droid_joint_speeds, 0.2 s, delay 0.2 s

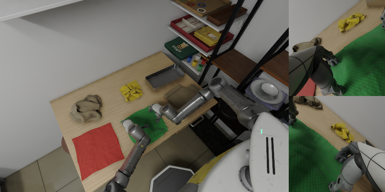R joints 55 42 -100 103 9 -64 108, 589 -119 19, 2 0 -100, 100 0 2, 70, tips 12 8 133, 25 94 135, 6 93 135, -11 94 131. L joints 27 28 -60 99 1 -72 71, 597 97 20, 3 0 -100, -100 0 -3, 70, tips 12 -8 134, 25 -94 136, 7 -94 135, -11 -94 131. Torso joints 840. Base. Camera 194 273 1087, 45 -33 -83, -57 -82 2

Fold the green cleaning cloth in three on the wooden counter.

[0.00, 0.00, 0.00, 0.00, 0.00, 0.00, 0.00, 0.33, 0.000, 0.000, 0.000, 0.000, 0.000, 0.000, 0.000, 0.000, 0.000, 0.000, 0.000, 0.000, 0.00, -0.01, 0.00, -0.02, -0.01, 0.01, 0.00, 0.33, 0.000, 0.000, 0.000, 0.000, 0.000, 0.000, 0.000, 0.000, 0.000, 0.000, 0.000, 0.000, 0.000, 0.000, 0.000, 0.00]
